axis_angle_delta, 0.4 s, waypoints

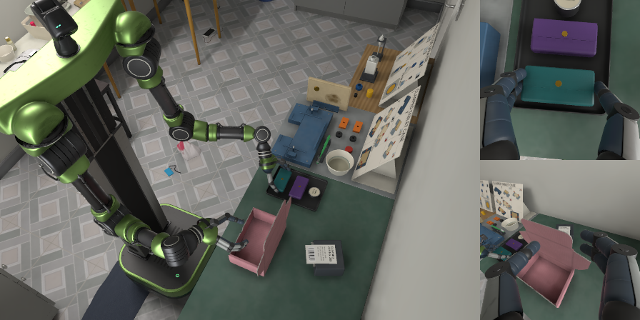R 599 -110 1129, 79 49 -37, 53 -85 0, 62, tips 0 -40 145, 12 39 147, -12 39 147. L 572 321 834, 52 4 -85, 0 -100 -5, 107, tips 0 62 147, 12 -59 148, -12 -65 147. Base. Camera 921 -590 2323, -31 51 -81, 90 43 -7

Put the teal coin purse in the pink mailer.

right position: 0.0 0.1 0.0; gripper: 6.2; thumb: 0.0 0.0 0.0; index: 0.0 0.0 0.0; middle: 0.0 0.0 0.0
left position: 0.0 -1.9 6.9; rotation: -0.03 0.89 -0.46 0.3; gripper: 9.2; thumb: 0.0 -0.9 0.1; index: 0.0 0.3 0.1; middle: 0.0 1.2 0.1
base: 0.0 0.0 -0.1
